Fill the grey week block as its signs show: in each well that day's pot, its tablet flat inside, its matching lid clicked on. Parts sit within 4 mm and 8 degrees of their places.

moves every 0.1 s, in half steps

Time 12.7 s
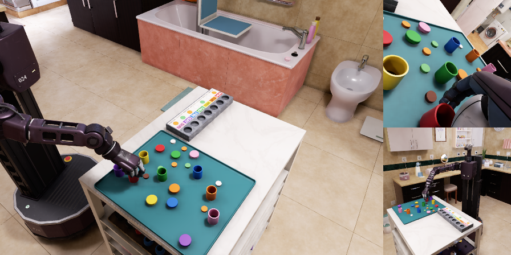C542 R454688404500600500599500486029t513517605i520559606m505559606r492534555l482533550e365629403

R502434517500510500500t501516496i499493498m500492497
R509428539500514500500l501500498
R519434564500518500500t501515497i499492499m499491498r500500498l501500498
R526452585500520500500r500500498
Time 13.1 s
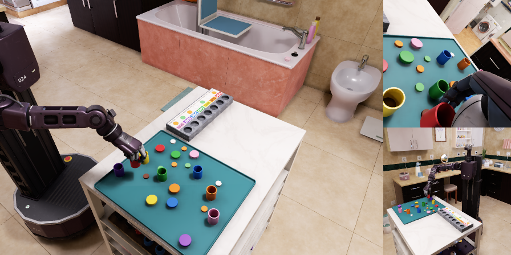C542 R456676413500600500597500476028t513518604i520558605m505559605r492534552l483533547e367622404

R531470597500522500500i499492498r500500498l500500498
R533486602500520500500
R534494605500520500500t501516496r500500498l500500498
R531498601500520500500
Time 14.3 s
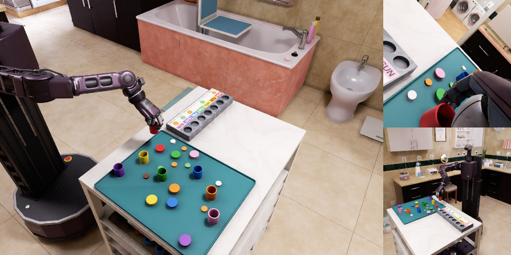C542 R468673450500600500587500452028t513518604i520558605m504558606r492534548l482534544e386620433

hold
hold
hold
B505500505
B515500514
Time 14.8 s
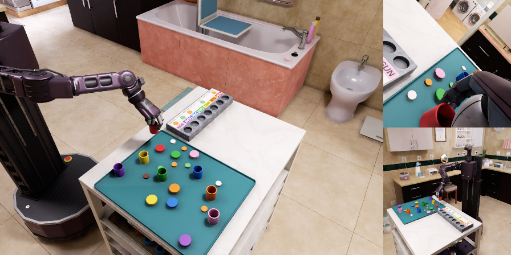C542 R469673451500600500588500452028t513518604i520558605m504558606r492534548l482534544e387619433

B527501524
B537502533
B545502541
B552502548
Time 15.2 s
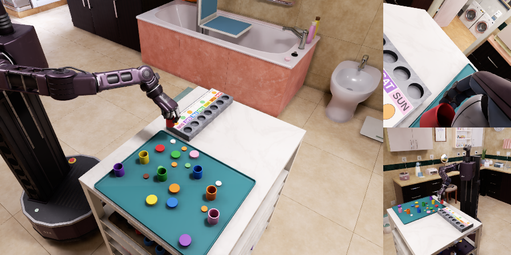C542 R487673462500600500592500460028t513518604i520558605m504558606r492534548l482534544e407620437

R501500503 B557503552
B562504556
B563504557
B562504556
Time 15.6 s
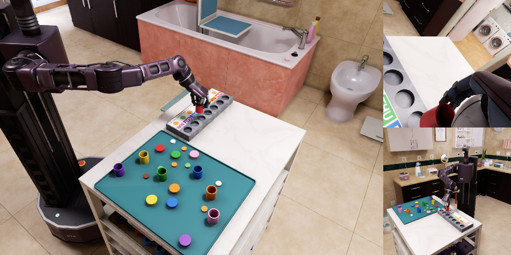C542 R517673486500600500597500475027t513518604i520558605m504558606r492534548l482534544e441620449

B560504555
B555503550
Rt500516497m501492497r500501499l500501499 B549502545
B541502537
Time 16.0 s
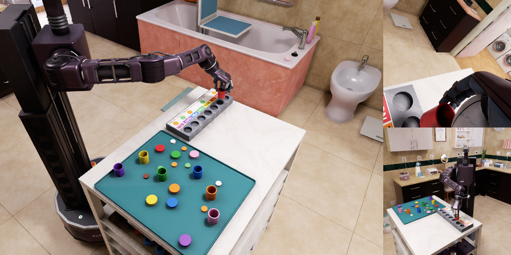C542 R541673513500600500600500490028t513518604i520558605m505558606r492534548l482534543e472619464

B532501529
B521500520
B510500510
hold
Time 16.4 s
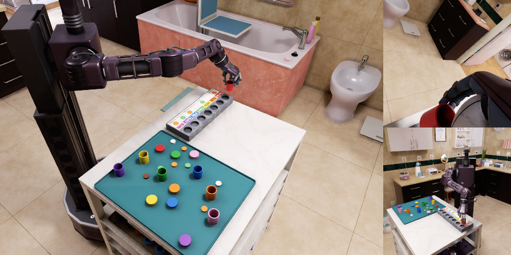C542 R549673525500600500600500497028t512517605i520558605m506558606r492535547l482535543e484619472

hold
hold
hold
hold
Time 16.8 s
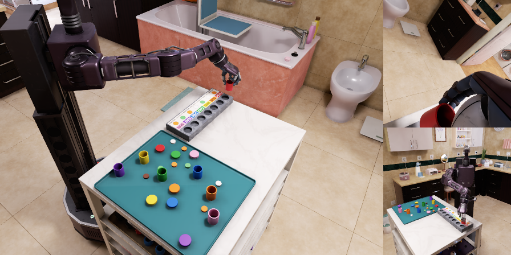C542 R549673525500600500600500497028t512517605i520558605m506558606r492535547l482535543e483619472

hold
hold
hold
Rt502517496r499501500
hold
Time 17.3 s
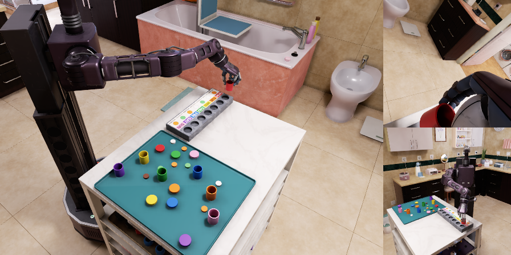C542 R549673525500600500600500497028t512517605i520558605m506558606r492535547l482535543e483619472

hold
R487514495497500501500
R475534487496500503500
R474548484496500503500
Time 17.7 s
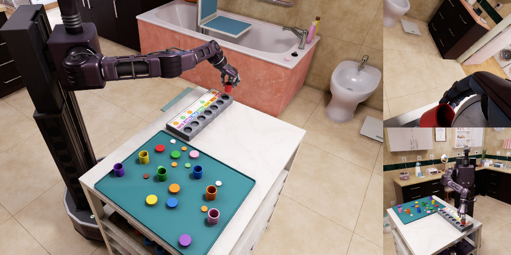C542 R547676524499600499600501497028t513517605i520558605m506558606r491536547l482535543e484620470

R485546490
R494536499
R497528501
R499522502
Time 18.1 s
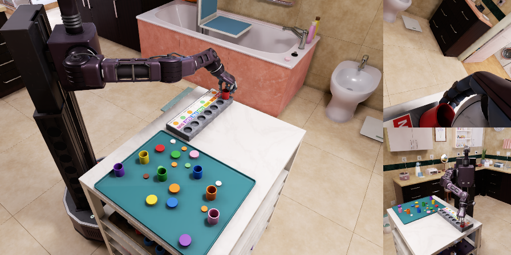C542 R545684522499600498600501497028t513517605i520558605m506558606r491536547l482535543e484624469

R499520502
R497514501
hold
hold
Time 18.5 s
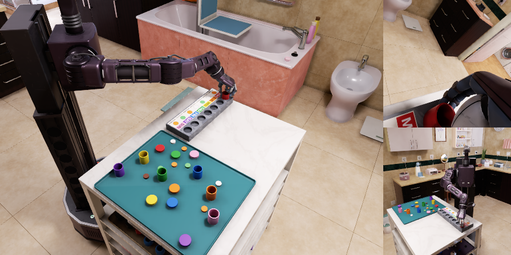C542 R545687522499600498600501497028t513517605i520558605m506558606r491536547l482535543e484626470

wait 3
R499500502
hold
hold
Rt502515497i499494499m500493498
Rt501507499i499497500m500497499
Rt500499500i500501500m500501500
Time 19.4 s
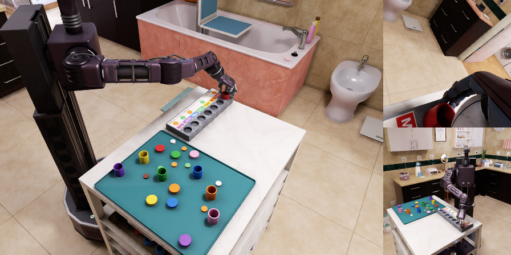C542 R545687522499600498600501497028t513517605i520558605m506559606r491536547l482535543e484626470

R497496501t500497500i500502500m500502500
R497482501t500496500i500504500m500504500
R496468495t500488500i500513500m500514500r500499502l500499502
R491470469500502500500t500490500i500513500r500499503l500499504
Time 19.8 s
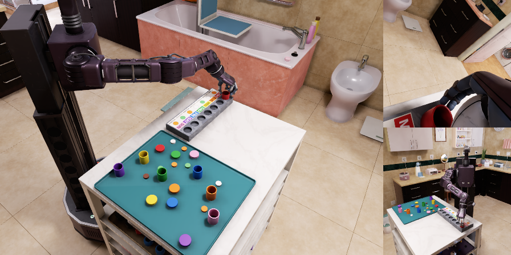C542 R545684522499600498600501497040t513511605i520564606m506565606r491536548l482534543e484624469

R486484432500504500500r501497504
R481494402500506500500t500499500r500499505
R477498387500506500500l501499503
R476498384500508500500r500501503
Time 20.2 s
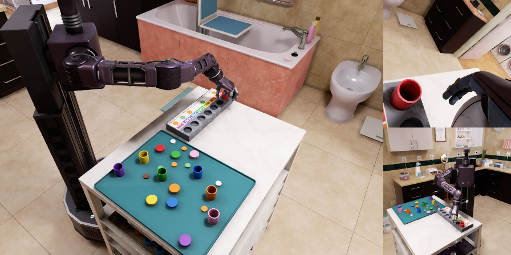C542 R542682505499600498600501494055t513505605i520573605m506574606r491534553l482533547e483621452

R477498383500508500500m499500500r500500502l501499502
R476500384500506500500l500500502
R478500385500506500500
R478498385500506500500
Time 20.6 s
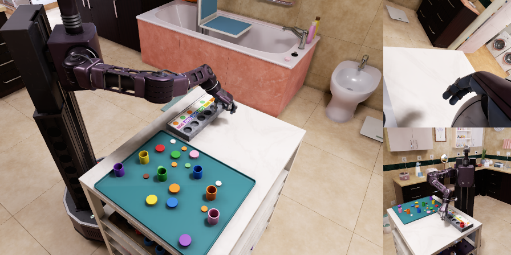C542 R538682482499600499599500489055t513506605i520573605m505574606r492534555l482533550e477620432

R476498384500508500500
R475498383500508500500
R476500384500508500500
R476500384500506500500
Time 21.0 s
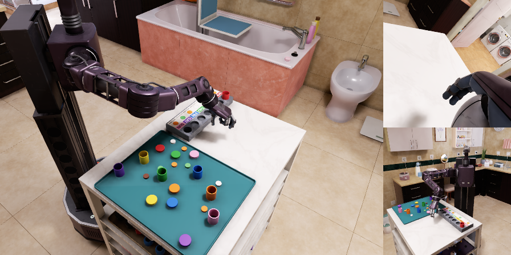C542 R535682459500600499599500484055t513506605i520573605m505574606r491534555l482533550e467620415

R476498384500506500500
R476498384500506500500
R478498385500508500500e438498450
R478498385500508500500
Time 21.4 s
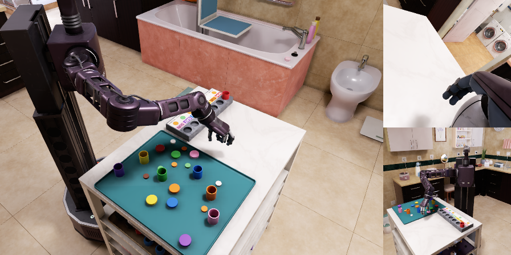C542 R531682436500600500598500480055t513506605i520573605m505574606r491534555l482533550e454620403

R478498385500506500500
R477498383500506500500
R476498384498506499500
R476498384498508499500
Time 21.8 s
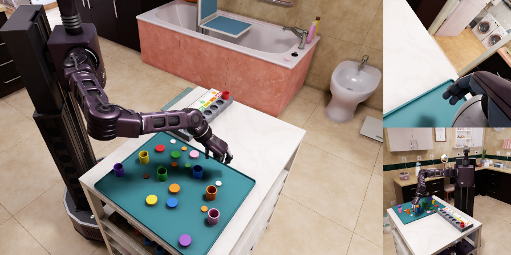C542 R527682413500600500597500476055t513506605i520573605m505574606r491534555l482533550e442622395

R477500387500508500500
R481500398500506500500
R483500415500504500500
R487506442498504499500
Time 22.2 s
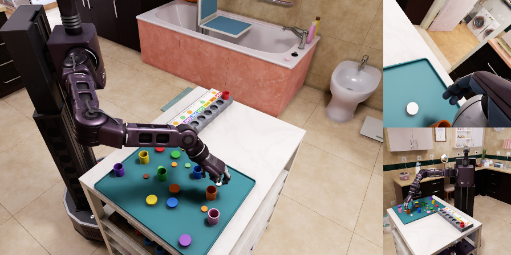C542 R523682392500600500596500472055t513506605i520573605m505574606r491534555l482533550e435623392

R493510470
R497510489
hold
R499500502
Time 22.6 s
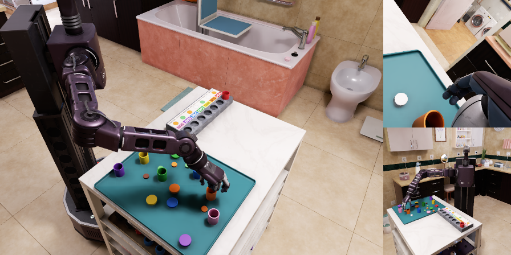C542 R522684388500600500596500471055t513506605i520573605m505574606r491534555l482533550e434624391

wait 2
R499512502t500503500i500496500m500495500
R499524502
R499530502502502501500i500496500m500495500
R499526502t500503500i500495500m500495500
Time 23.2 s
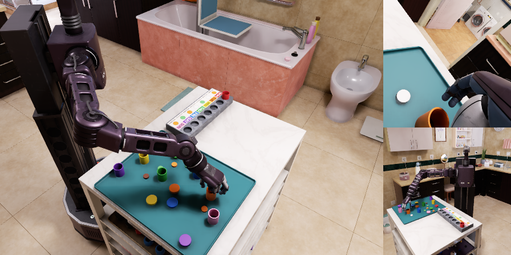C542 R522688388500600500595500470048t513508605i520569605m505569606r491534555l482533550e435624392

R498520504i500495500m500494500
R498512504t500503500i500495500m500494500
Rt500503500i500495500m501494500
Rt500503500i500495500m501494500
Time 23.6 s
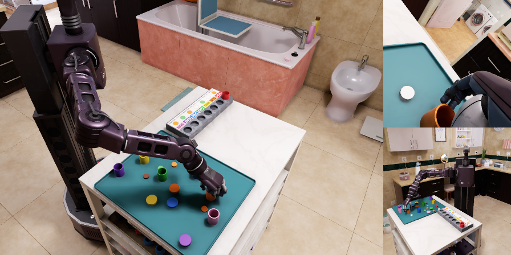C542 R522691388500600500595500470038t513511605i520563606m505562606r491534555l482533550e436625392

R499500502t500504500i500494500m500494500
Rt500505500i500494500m500494500
Rt500506500i500494500m500494500
R499496502t500501499i500494499m500499499
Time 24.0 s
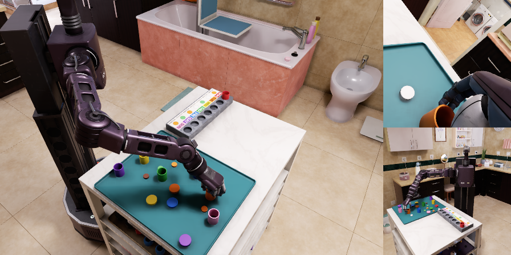C542 R522691388500600500595500470030t513514605i520557606m506557606r491534555l482533550e436625392

R499482502t500504499i500498499m500497498
R498464504t500511498i499497499m500495498r500500499l500500499
R500440513500498500500t501516498i499496499m500493498r500500497l501500498
R502424530500494500500t501514498
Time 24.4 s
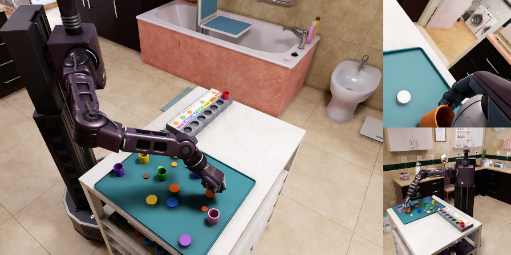C542 R522685389500600500595500470029t513514605i520556605m506556606r492534554l482533549e435624391

R506428562500494500500l501500498
R511442591500494500500i499494499r500500498l501500498e512484506
R515464611500494500500r500500498e527484514
R516480616500494500500t501514497i499494498m499491497r500500498l500500498e538482517
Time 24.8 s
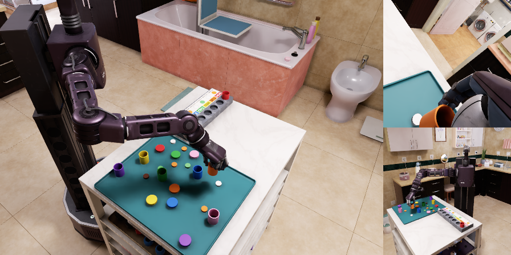C542 R524673404500600500597500474028t513515605i520556606m506556606r492534551l483533547e436621392

R516494621500492500500t501516497i499493498r500500498l500500498
R516496621500492500500t501517497m499490497r500500498
R515500623500492500500i499493498r500501498l500501498
R515500623500494500500
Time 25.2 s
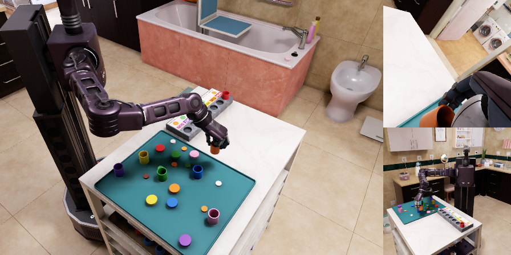C542 R527673427500600500598500479028t513515605i520555605m505556606r492534549l482533545e446619397

R516498621500494500500
R516498621500494500500e567484553
R515498620500492500500r500501499l500501499
R515498620500492500500t500512498i500495499m500493497
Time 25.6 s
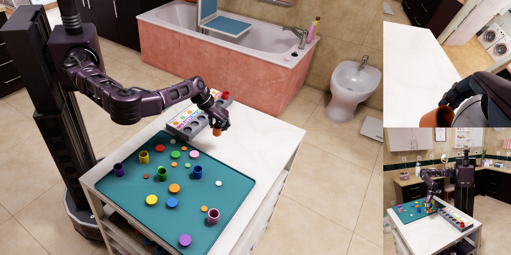C542 R530672450500600500599500483028t513515605i520555605m505556606r492535548l482534543e459616407

R514498622502494501500t500514498m500492497
R515498620503494499500t500516497i499494498m500491496r500501499
R515500620501494498500t500517496i499493498
R515500620500492500500
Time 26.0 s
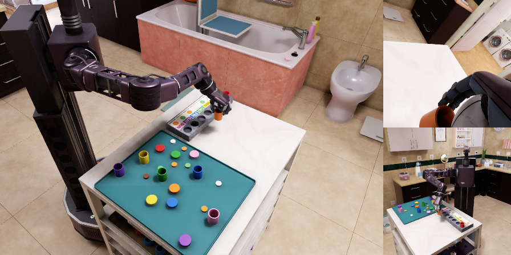C542 R533673474500600500599500487028t513515605i520555605m505556606r492536547l482535543e471615422

R515498620500492500500t500513498i499496499m500493498
R515498620500494500500
R515500620501494498500e540498602
R514506617501494498500
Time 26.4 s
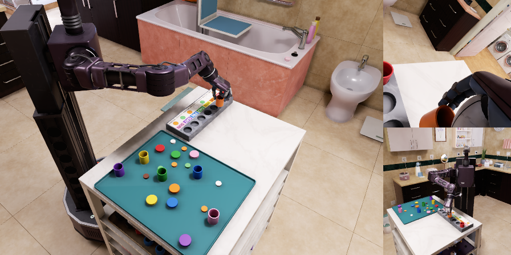C542 R536673497499600500600501492028t513515605i520555605m505556606r492536547l482535543e480615440

R510522598501494498500
R506538571500494500500t501515497i499494498m500491496
R502544539t501513498i499495499m500492497
R501536516
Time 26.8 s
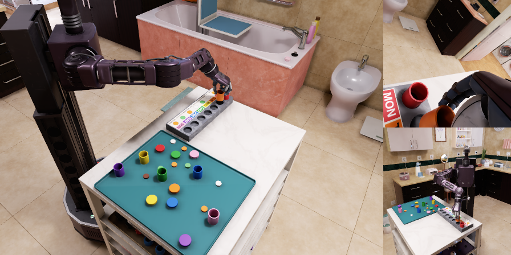C542 R538679512499600500600501495028t513515605i520555605m506556606r492536547l482535543e483619454

R500520504
R497508501t500513498
R497500501
hold
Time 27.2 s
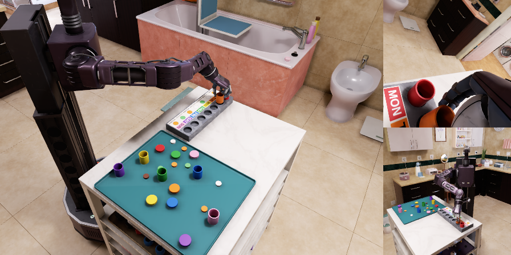C542 R538682513500600500600500495028t513515605i520555605m506556606r492536547l482535543e483621455

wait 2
R498500504498500499500
R500502504496500498500
R500512504
R499518502
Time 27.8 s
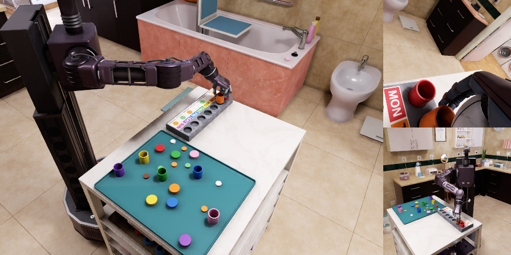C542 R538683513500600499600500495028t513515605i520555605m506556606r492536547l482535543e483621456

R497522501
R497520501
hold
R499504502
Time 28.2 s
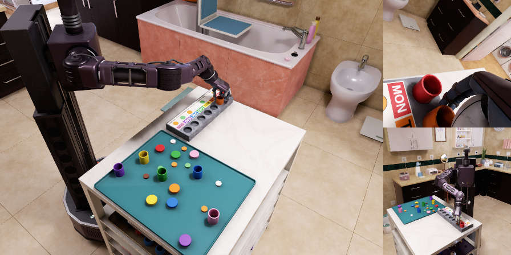C542 R538687513500600499600500495028t513515605i520555605m506556606r492536547l482535543e484623456

hold
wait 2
R497496501t500507499i500498499m500496499
Rt500501500i500499500m500499500
Rt500498500i500502500m500502500
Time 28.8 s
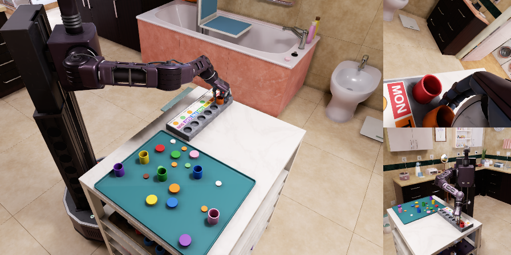C542 R538686513500600499600500495029t513514605i520556605m506556606r492536547l482535543e484623456

R497496501t500496500i500504500m500504500
R499480502t500491500i500514500m500514499r500500501l500500501
R497464496t500489499i500516500m500516499r500497503l501498502
R495456475500504500500t500495499r500498505l500498504
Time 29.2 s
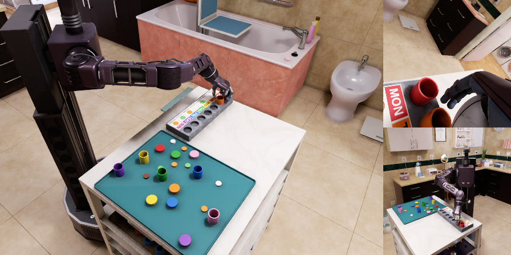C542 R539683513500600499600500495050t513505605i520568606m506569606r492535548l482534544e483621456

R491458444500508500500m499505500r500499503l500499503
R487470412500512500500t500502500r500500502l500500502
R484486391500514500500r500500502l500501503
R483496381500514500500m500499500
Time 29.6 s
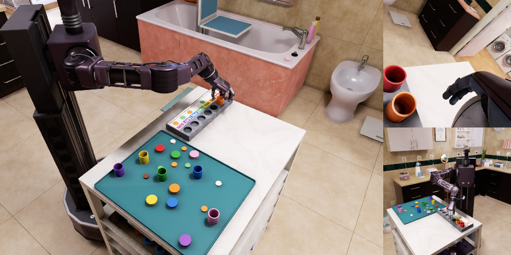C542 R537678497500600499599499488055t513505604i520573605m505574606r492534552l482533547e481617442

R484500379500514500500r500500502l500500501
R484498379499514502500r500500502l500500501
R485498382499514502500r500500502l501499501
R485498382500514500500
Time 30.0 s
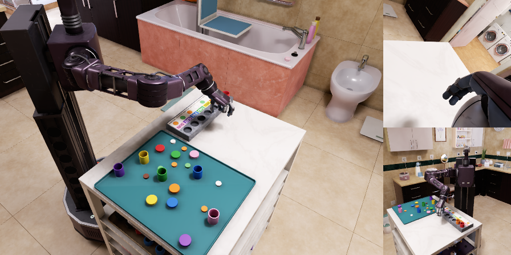C542 R534677473500600499598500479055t513505604i520573605m505573606r492534555l482533549e473617424

R485500382500514500500
R484500379500514500500
R484498379500514500500e441496436
R484498379498514499500e442496443
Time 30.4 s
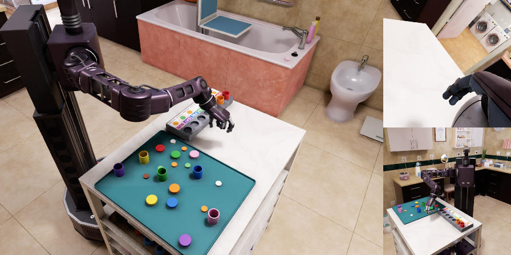C542 R532678449500600500595500470055t513505604i520573605m505573606r492534555l482533550e462618410

R483498381498514499500e440504446
R483498381499514502500
R484498379500514500500
R485498380500514500500
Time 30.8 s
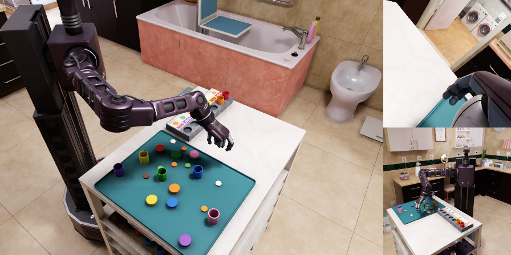C542 R529677425500600500592500461055t513505604i520573605m505573606r492534555l483533550e450619400

R485498380500514500500
R485498380500514500500
R484498379498514499500
R484500379498514499500
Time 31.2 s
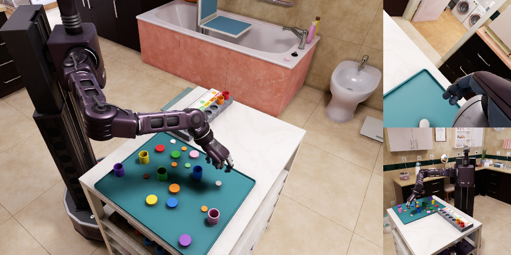C542 R527677402500600500588500453055t513505604i520573605m505573606r492534555l483533550e441621394

R484500379498516499500
R485498380500516500500
R485498384500514500500
R487508399498512499500
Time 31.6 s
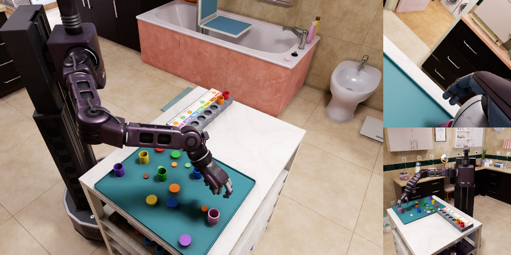C542 R524677378500600501583501444055t513505604i520573605m505573606r492534555l483533550e438622393

R490520418498510499500
R493526452498508499500
R498528479
R499520497
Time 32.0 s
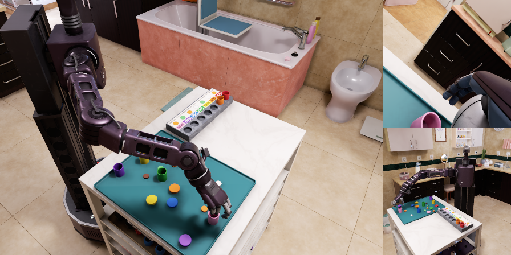C542 R523682366500600500580500440055t513505604i520573605m505573606r492534555l483533550e439624393

hold
hold
hold
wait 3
R498496504
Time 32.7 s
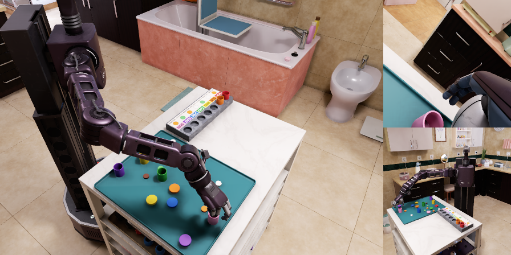C542 R523683366500600500580500440055t513505604i520573605m505573606r492534555l483533550e439624393

hold
hold
hold
R497514501t500506500i500496500m500495500
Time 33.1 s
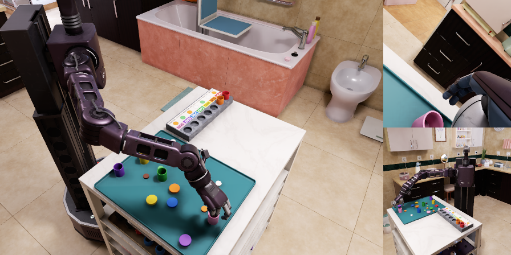C542 R523683366500600500580500440054t513506604i520573605m505573606r492534555l483533550e439624393

R497526501e510500503
R497532501i500495500m500495500
R499526502500502500500t500505500i500495500m500495500
R498522504i500495500m500495500
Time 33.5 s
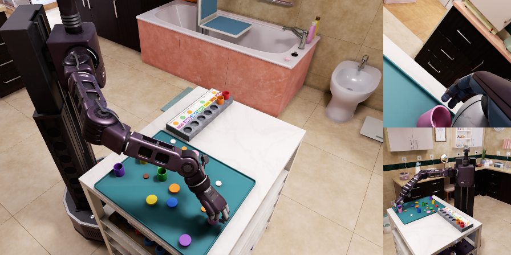C542 R523689366500600500579500439041t513512604i520567605m505566606r492534555l483533550e441624394

R498512504t500504500i500495500m500494500
Rt500504500i500495500m500494500
R499500502t500504500i500495500m500494500
Rt500504500i500495500m500494500
